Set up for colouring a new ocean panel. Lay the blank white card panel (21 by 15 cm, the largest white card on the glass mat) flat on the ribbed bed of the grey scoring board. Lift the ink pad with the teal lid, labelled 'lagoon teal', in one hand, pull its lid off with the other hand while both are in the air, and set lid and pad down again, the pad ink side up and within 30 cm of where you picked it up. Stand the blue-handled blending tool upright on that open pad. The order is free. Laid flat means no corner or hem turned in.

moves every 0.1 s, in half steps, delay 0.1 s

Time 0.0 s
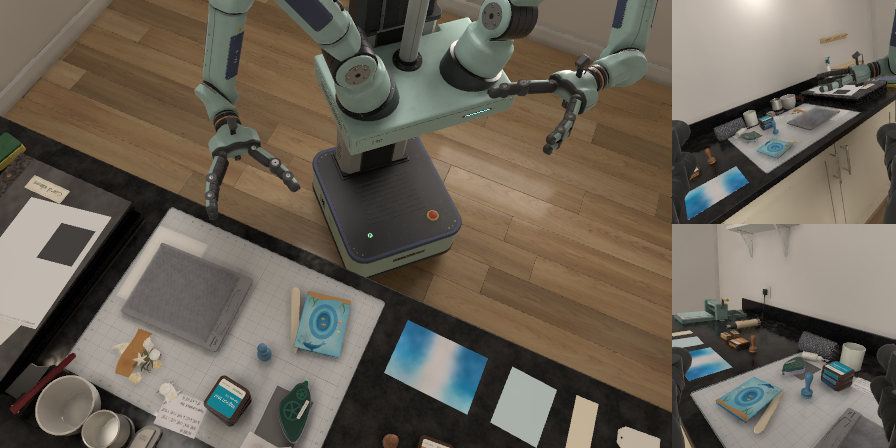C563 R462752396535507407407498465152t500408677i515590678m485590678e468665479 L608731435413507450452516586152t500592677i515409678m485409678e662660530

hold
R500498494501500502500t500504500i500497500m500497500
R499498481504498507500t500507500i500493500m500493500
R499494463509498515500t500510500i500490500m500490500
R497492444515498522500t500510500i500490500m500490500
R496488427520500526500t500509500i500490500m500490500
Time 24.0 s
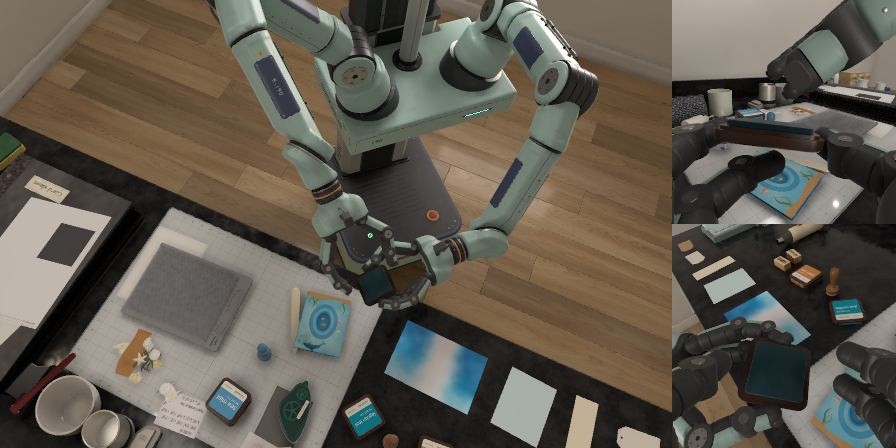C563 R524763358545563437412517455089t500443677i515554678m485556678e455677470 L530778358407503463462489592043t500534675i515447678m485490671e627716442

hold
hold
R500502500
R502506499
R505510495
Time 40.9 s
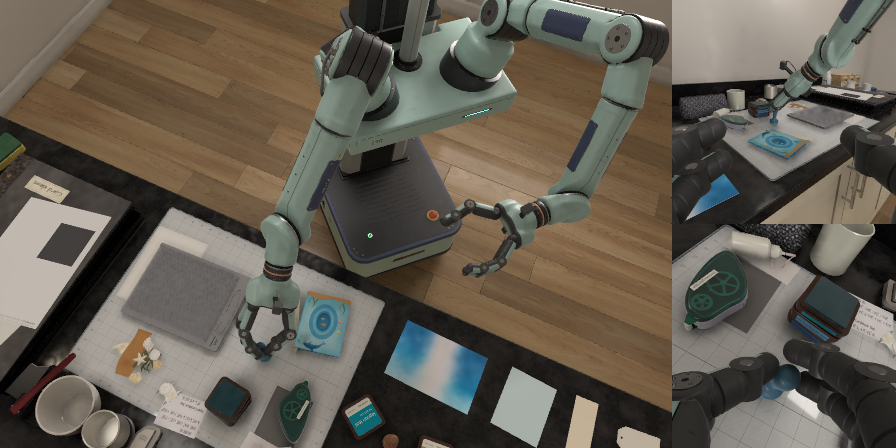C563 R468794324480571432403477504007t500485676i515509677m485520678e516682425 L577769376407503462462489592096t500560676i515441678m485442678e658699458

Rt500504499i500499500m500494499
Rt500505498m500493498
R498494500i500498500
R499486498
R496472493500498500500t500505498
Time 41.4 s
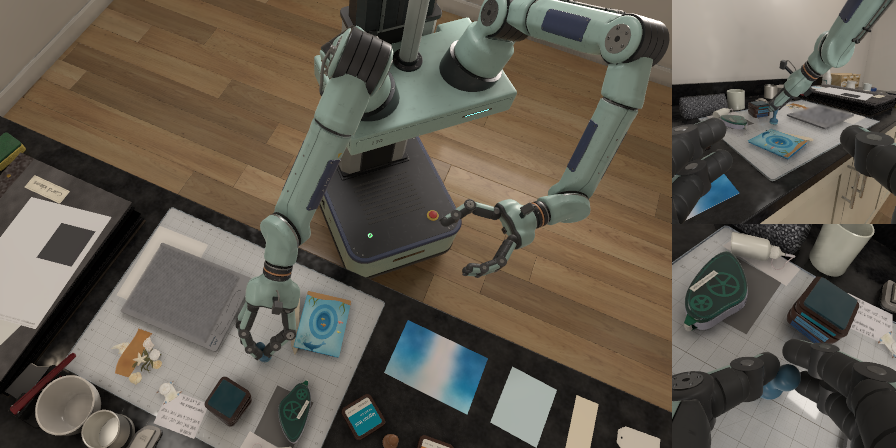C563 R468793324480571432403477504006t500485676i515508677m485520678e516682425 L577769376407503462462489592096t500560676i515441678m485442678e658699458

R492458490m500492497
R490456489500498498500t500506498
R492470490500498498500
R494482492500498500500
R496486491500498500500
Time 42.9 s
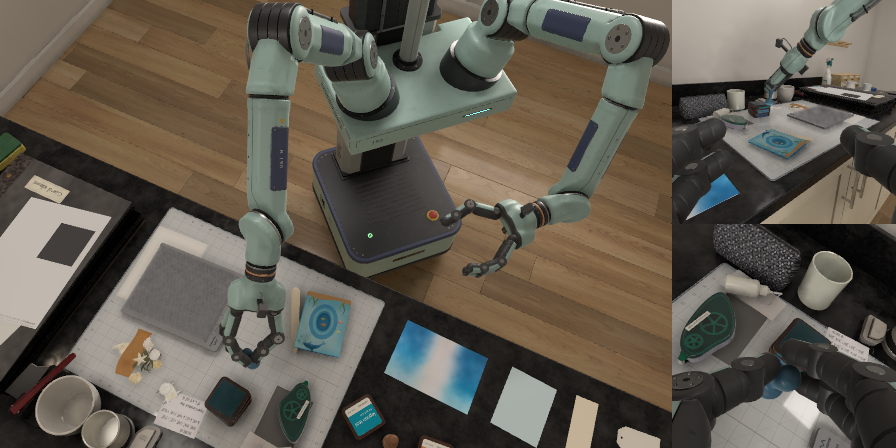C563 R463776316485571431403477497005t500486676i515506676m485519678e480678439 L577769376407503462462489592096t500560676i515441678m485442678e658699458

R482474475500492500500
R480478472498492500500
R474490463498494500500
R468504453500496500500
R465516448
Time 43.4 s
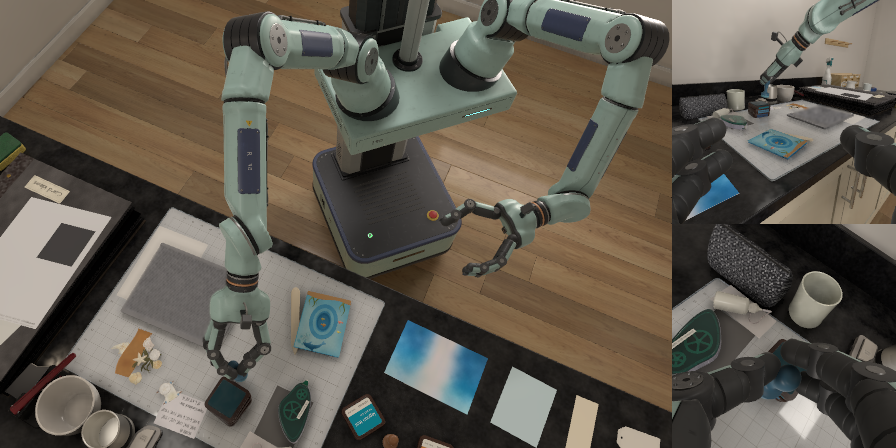C563 R457772308489571430403477491005t500486676i515506676m485519678e469685438 L577769376407503462462489592096t500560676i515441678m485442678e658699458

R468520453
R477518468498500500500
R486510480
hold
hold
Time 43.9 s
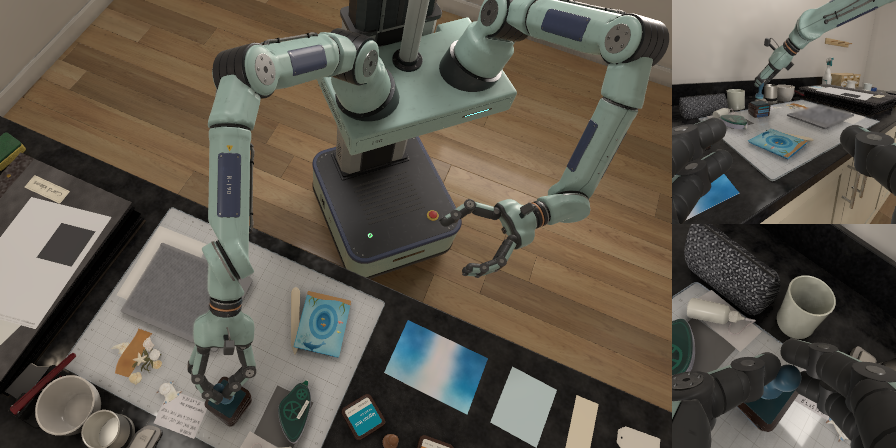C563 R450776299490571430403477491005t500486676i515506676m485519678e463697431 L577769376407504462462489592096t500560676i515441678m485442678e658699458

R500500500t500506498m500490496
hold
R500502500
R500504500
R502508500
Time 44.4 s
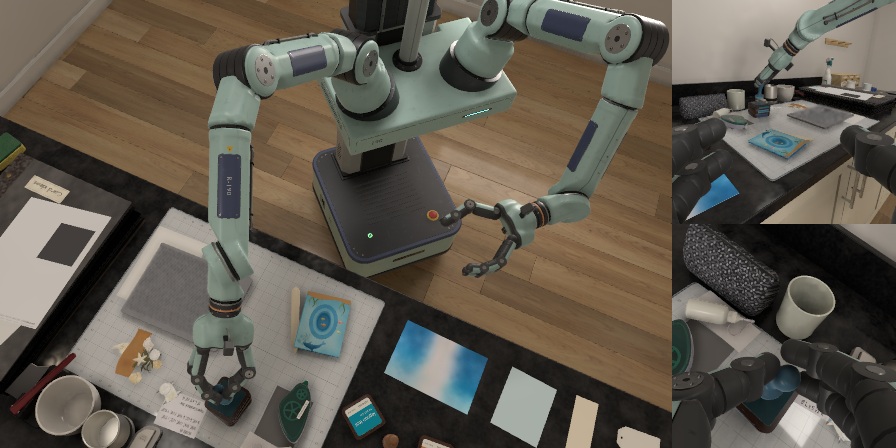C563 R450776298490571430403477491005t500485676i515506676m485519678e463698431 L577769376407503462462489592096t500560676i515441678m485442678e658699458

R502516500
R500520500
R500516500
R500510500
hold
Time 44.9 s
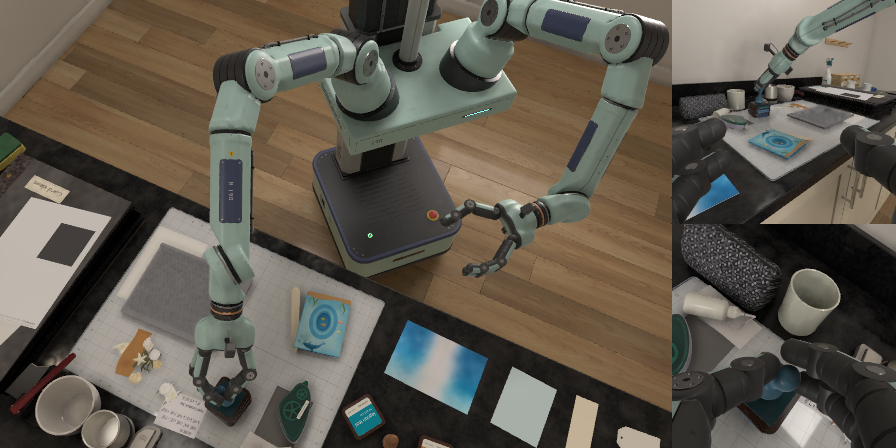C563 R450780298490571430403477491005t500485676i515506676m485519678e463699430 L577769376407503462462489592096t500560676i515441678m485442678e658699458

Ri500501501
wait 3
Rt500505498i500499499m500492497 Lt500499500i500502500m500501500
Rt500502499i500499500m500497499 Lt500496500i500505500m500505500
R500498500t500499500i500501500m500501500 Lt500493500i500508500m500508500
Lt500490500i500510500m500510500
Rt500499500i500502500 Lt500490500i500511500m500511500
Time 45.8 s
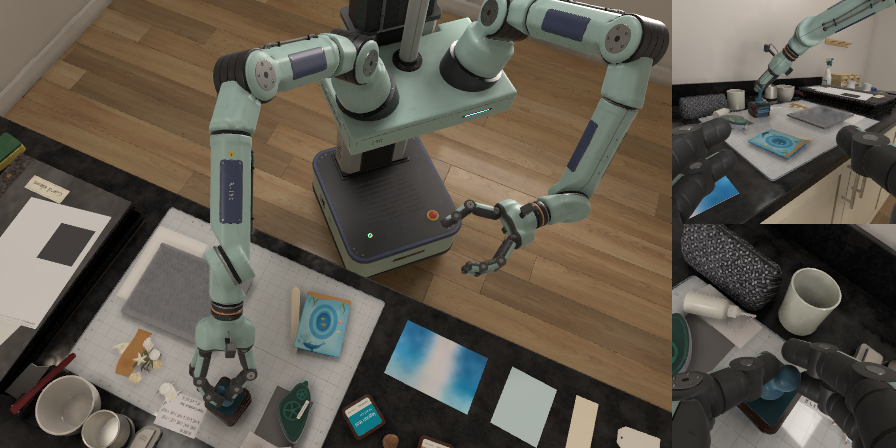C563 R450780298490571430403477491007t500484677i515507677m485521678e463699430 L577769376407503462462489592085t500555676i515447678m485448678e658699458

Rt500499500i500502500m500501500 Lt500491500i500512500m500511500
Rt500497500i500503500m500502500 Lt500490500i500512500m500512500
Rt500493500i500509501m500507500 Lt500490500i500512500m500512500
Rt500490500i500515501m500509500 Lt500489500i500512500m500512500
Rt500489500i500517501m500511500 Lt500489500i500512500m500512500
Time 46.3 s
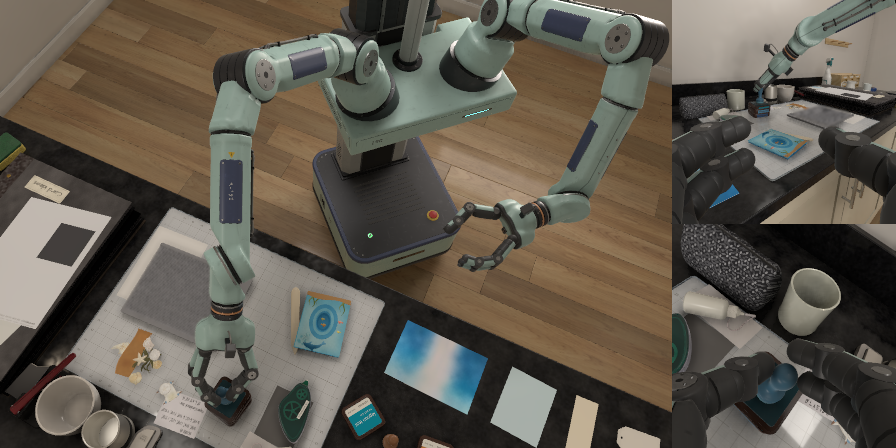C563 R450780298490571430403477491018t500479677i515514677m485525678e463699430 L577769376407503462462489592053t500540677i515464678m485465678e658699458

Rt500489500i500516500m500511500 Lt500488500i500512500m500512500
Rt500489500i500514500m500512500 Lt500488500i500511500m500512500
Rt500489500i500512500m500512500 Lt500489500i500510500m500506500
Rt500489500i500512500m500512500 Lt500495500i500505500m500506500
Rt500489500i500512500m500512500 Lt500495500i500504500
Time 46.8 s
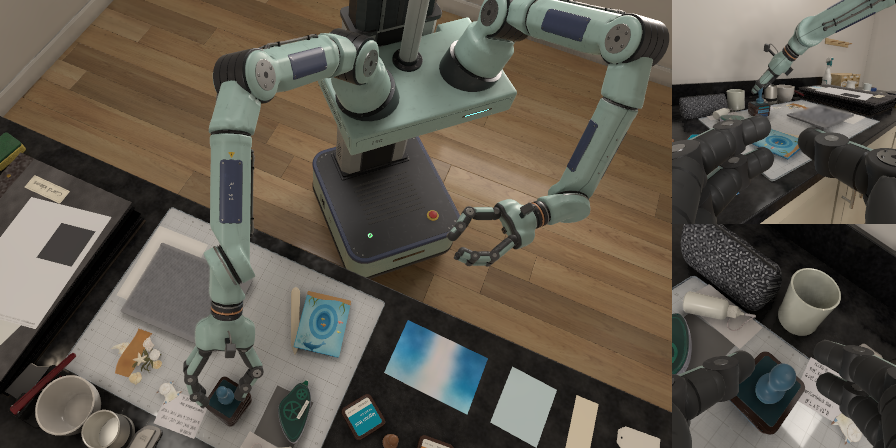C563 R450780298490571430403477491055t500462677i515536678m485542678e463699430 L577769376407503462462489592019t500522677i515481678m485480678e658699458

Rt500489500i500512500m500511500 Lt500497499i500503499m500504499
Rt500488500i500512500m500511500 Lt500487495i500510496m500510496
Rt500488500i500512500m500511500 Lt500498500i500501500m500501500
Rt500488500i500512500m500512500 Lt500495499i500504499m500504499
Rt500489500i500511500m500512500 Lt500505503i500496502m500496502
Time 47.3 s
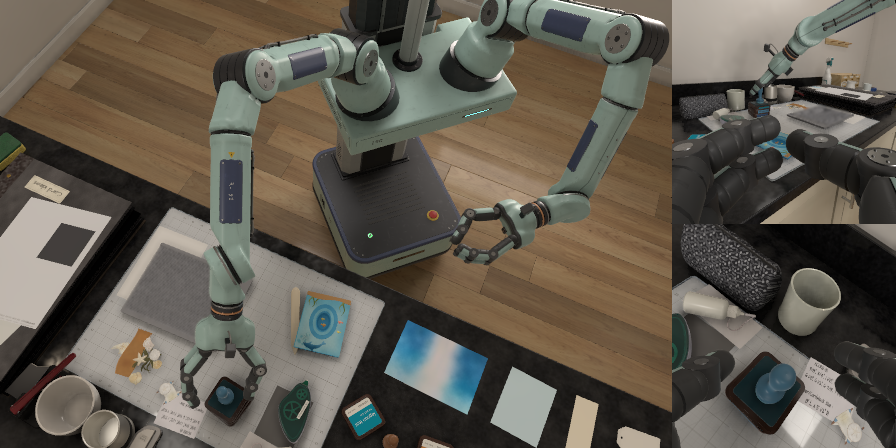C563 R450780298490571430403477491090t500444677i515554678m485559678e463699430 L577769376407503462462489592005t500514675i515487677m485487677e658699458

Rt500489500i500511500m500512500
Rt500489500i500511500m500511500
Rt500489500i500512500m500511500
Rt500489500i500512500m500511500
Rt500488500i500511500m500511500
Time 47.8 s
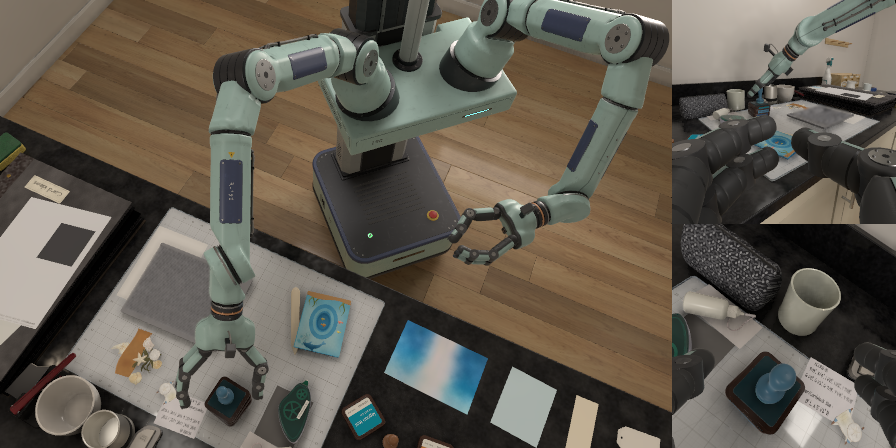C563 R450780298490571430403477491126t500427677i515572678m485577679e463699430 L577769376407503462462489592011t500518677i515484678m485484678e658699458

Rt500490500i500511500m500511500 Li500499500
Rt500490500i500511500
Rt500492500i500509500
Rt500494500
Ri500502500
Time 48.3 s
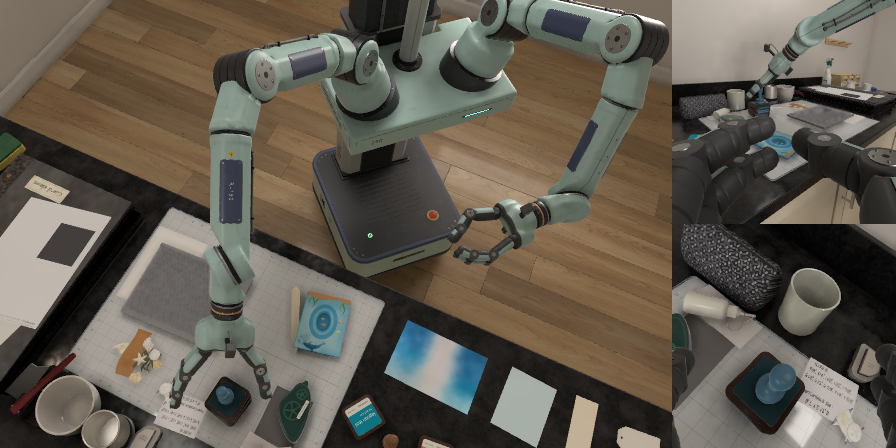C563 R450780298490571430403477491152t500410677i515590678m485591678e463699430 L577769376407503462462489592012t500518677i515483678m485484678e658699458

hold
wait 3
R501498502
R500490506
R501480511
R502464517 L498500501
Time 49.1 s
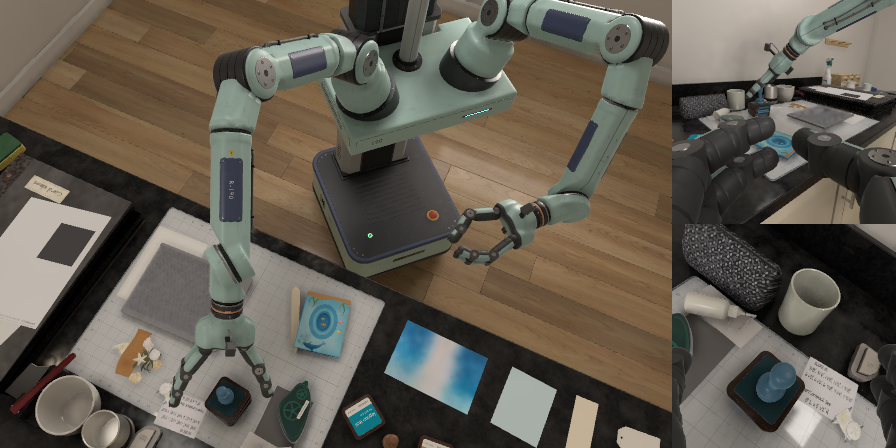C563 R451779299490571430403477491152t500408677i515591678m485591679e463698430 L577769376407503462462489592012t500518677i515483678m485484678e658699458

R504454524 L491500502
R500452535498500500500 L470500503501496496500
R495456546494500499500 L447500505504494493500
R483466568488500499500 L426500508504492491500e449470500
R476478589484500498500 L415502510504490491500e438468499
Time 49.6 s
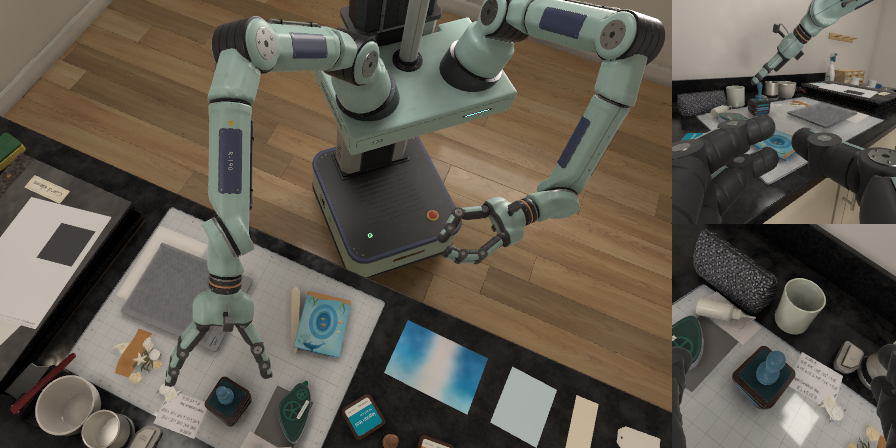C563 R450768308490568427403477492152t500408677i515591678m485591679e463689439 L569769377409507460460488591012t500518677i515483678m485484678e654697458

R471484602484498500500 L411502509506490491500
R470488604487496503500 L411502509507490489500
R471492600490492506500e509458572 L411502509505490489500
R472496598496488509500 L413502509505490489500
R474502588500486510500 L421502509506490491500
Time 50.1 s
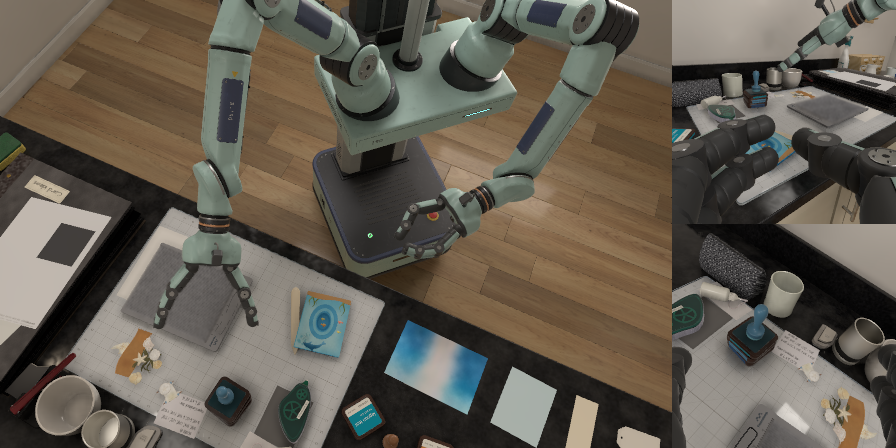C563 R442763335491558419404473491152t500408677i515591678m485591679e466673460 L545770379413517453451488586012t500518677i515483678m485484678e638690458

R476506579502486509500 L430502507504490491500
R480508573504486507500 L435504506504492491500
R477510577507486506500 L430502507504492491500
R473512582509484506500 L428500507504492493500
R473516582513480507500 L426500506504492493500
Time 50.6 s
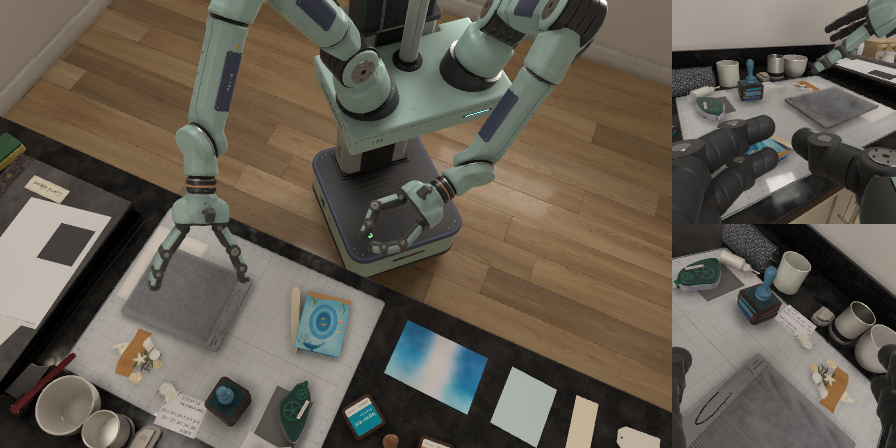C563 R436765357497560420408466478152t500408677i515591678m485591679e469667472 L526771381419526448444488582012t500518677i515483678m485484678e621685460

R472522578517478508500 L428502507504490491500
R475524576518478509500 L426502508504490491500
R473526576523478508500 L421502509504490491500
R473528576525476508500 L416500508504490491500
R475528568527476509500 L412500507507490489500
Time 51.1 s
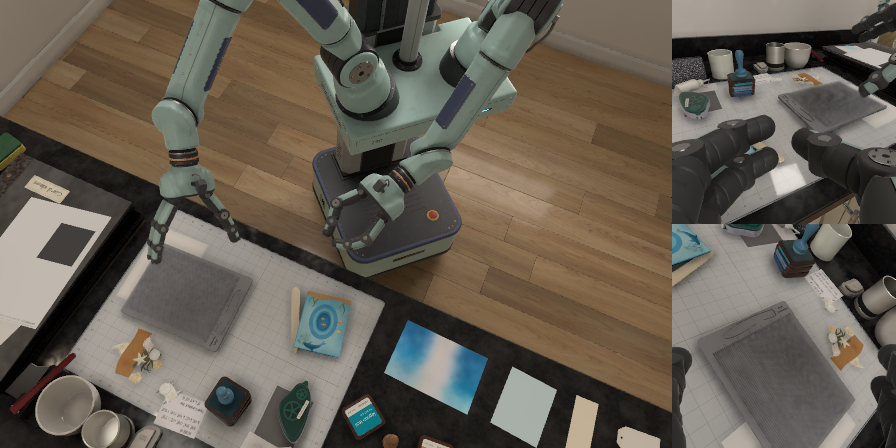C563 R429771378507572431417465455152t500408677i515591678m485591679e471664476 L505772382425534443437490577012t500518677i515483678m485484678e600683466

R476530562529476509500 L409502508507490489500e410504538
R478530556531476510500 L411502509505490489500e407510541
R478530554531476510500 L411504509505490489500e404516546
R481528551531478510500 L410502506504488491500e396522555
R482526547532478512500 L415504504504490491500e394530560
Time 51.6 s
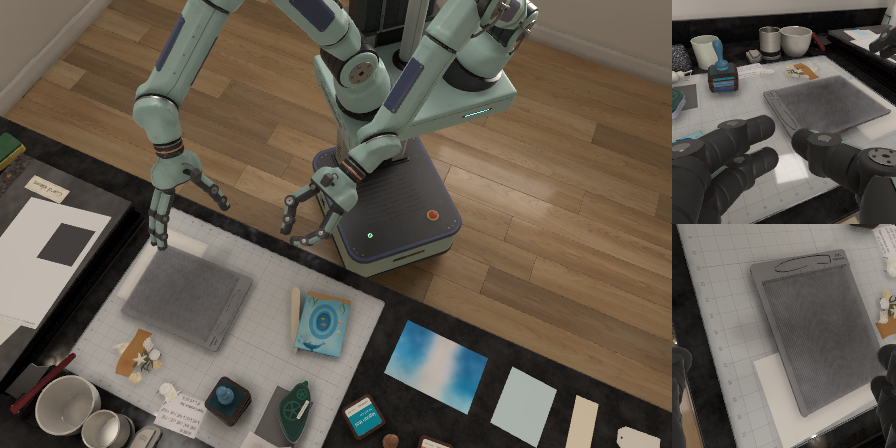C563 R424780395513588454432474431152t500408677i515591678m485591679e469666475 L481773384434544439430492571012t500518677i515483678m485484678e577685475

R484526541532478512500 L428512492502492492500e411540544
R487526536533478510500 L443520480e434550519
R488526532533480510500 L456528469e451554496
R488526532533480510500 L462532464e465558483
R487524534531480510500 L464532462500500500500e473560477
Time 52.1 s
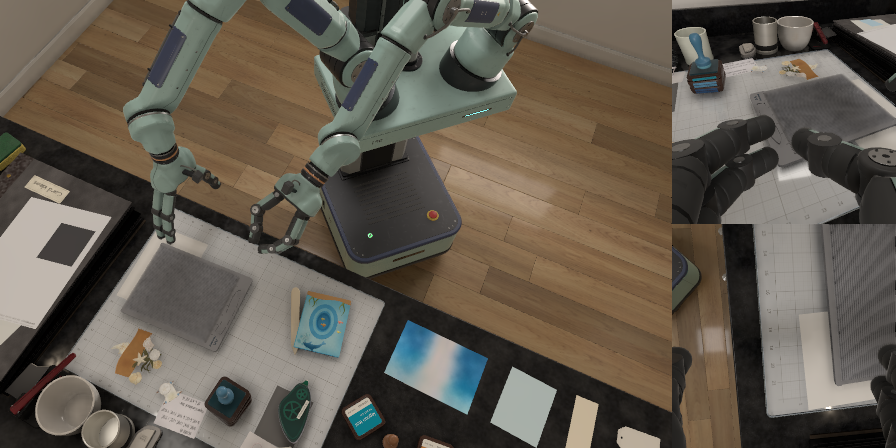C563 R420787408510598484449491414152t500408677i515591678m485591679e465669472 L465778380439548437426494567012t500518677i515483678m485484678e556696482

R487524534531480510500 L465532460e478564474
R491520529527482509500 L466532461e482564471
R493516521519486507500 L466534463e488568466
R498510510509492504500 L464532464
L465532465
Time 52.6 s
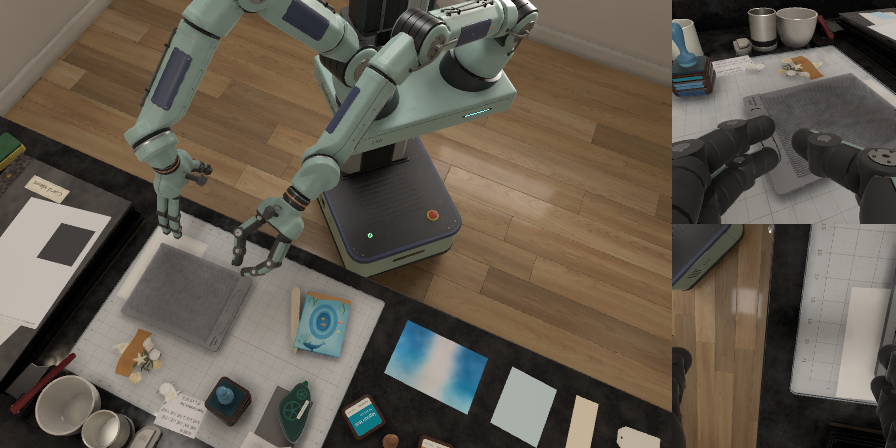C563 R417793416504600507463508408152t500408677i515591678m485591679e462672467 L455787370439548437426494567012t500518677i515483678m485484678e551713474

R502498500502500500500 L472524470
L483516479
R500500500 L492506490
hold
L500498500
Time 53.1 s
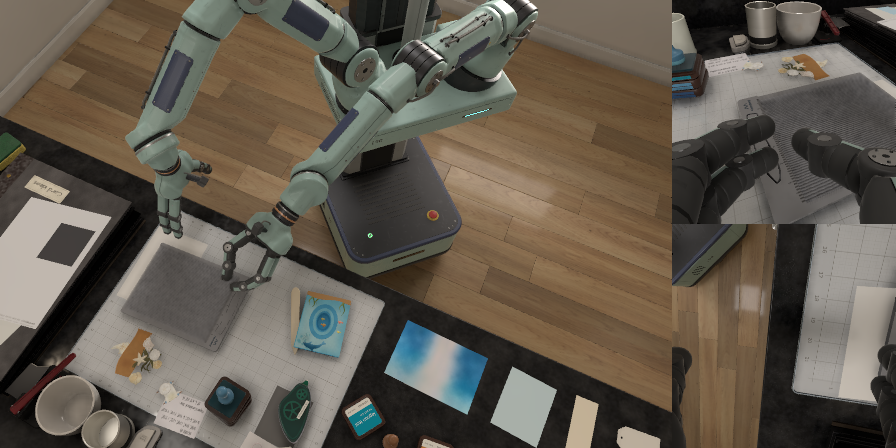C563 R417793416503600508463509408152t500408677i515591678m485591679e462673466 L450792364439548437426494567012t500518677i515483678m485484678e552728466

L500500500
hold
R500502500 L500502500
R502514500 L502510500
R502528499 L502520500
R502542499 L500530500
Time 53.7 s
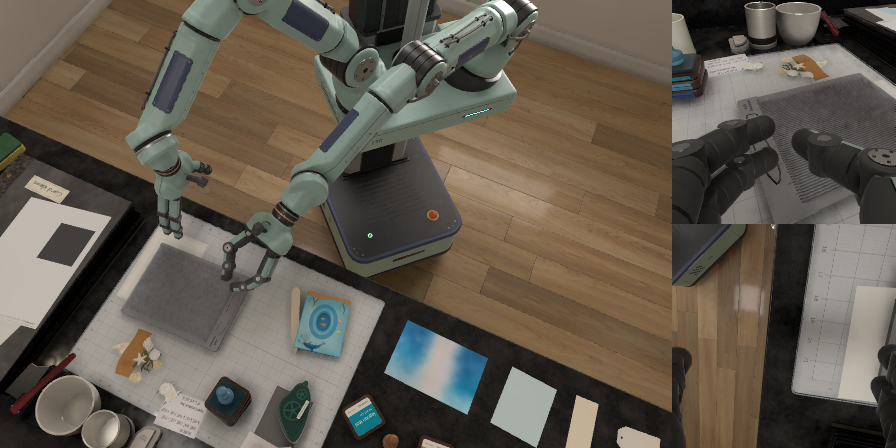C563 R417794416503600508463509408152t500408677i515591678m485591679e462673466 L450793364439548437426494567012t500518677i515483678m485484678e552729466

R502550499 L500532500
R502542500e481516493 L500528498
R502528500 L500520500
R500514500 L502518500
R502506500 L502516500
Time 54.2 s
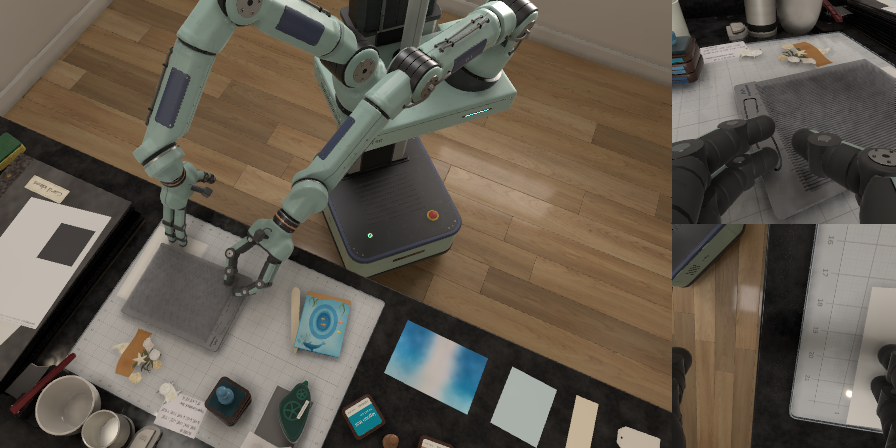C563 R417804416503600509463509408152t500408677i515591678m485591679e457677463 L450800364439548437426494567012t500518677i515483678m485484678e551734466

L500516500
R501504502m500500499 L500514500
R505504512 L500514500m500499500
R513504524
R519502540
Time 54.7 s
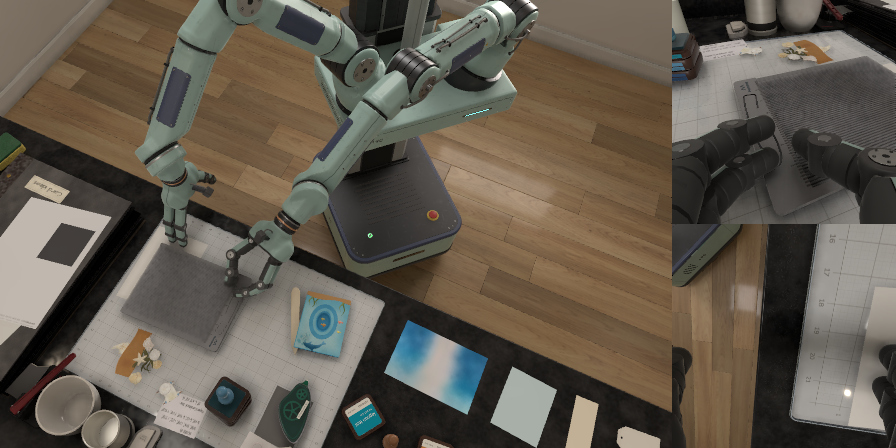C563 R418805417503600507463508408152t500408677i515592677m485592677e458677463 L450802363439547437426494567012t500518677i515483678m485485677e550735467

R523502549i500496501m500497501 Lm500498501
R522502551i500495501
R520500550i500496501m500498501
R517500541i500497501m500498501 Lm500498502
R512500528
